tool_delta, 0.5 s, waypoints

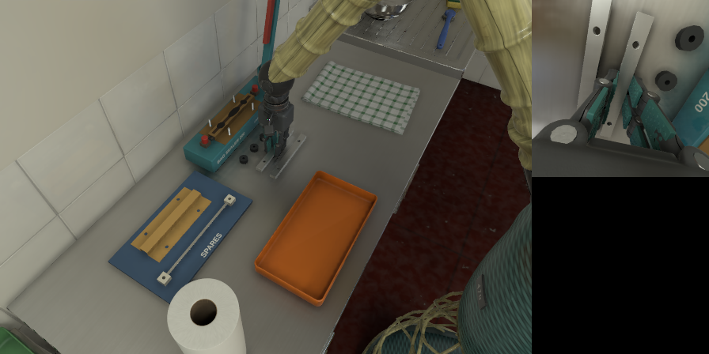R 22 809 758, 0 100 0, -85 0 52, 18. Base. Camera 832, -1 78 62, 100 1 0

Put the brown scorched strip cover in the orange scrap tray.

R500500496500500500515 B500500500
